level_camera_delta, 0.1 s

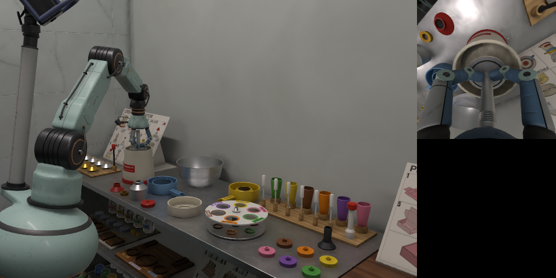R -314 414 1780, -3 100 -1, 36 2 93, 11, tips 0 -12 131, 13 6 132, -13 7 132. Base. Camera 567, 0 20 98, 100 -1 0

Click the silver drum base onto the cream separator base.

R500507500500500500489t500512492i481491485m517490486
